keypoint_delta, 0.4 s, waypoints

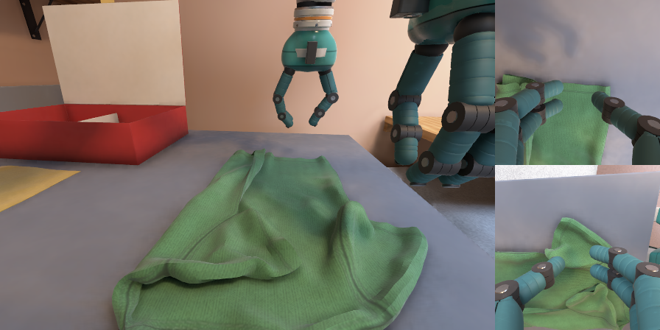R 146 62 172, -1 100 -1, -14 -1 -99, 26, tips 0 -22 145, 12 21 146, -12 21 147. L 106 74 432, 2 99 16, 99 0 -14, 30, tips 0 24 146, 12 -23 147, -12 -23 147. Base. Head 8 22. Camera 965, 0 37 93, 100 0 0

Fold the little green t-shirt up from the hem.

R500500499t500500500i500500500m500500500 L500500500t500499500i500500500m500500500 B503497500 E502499
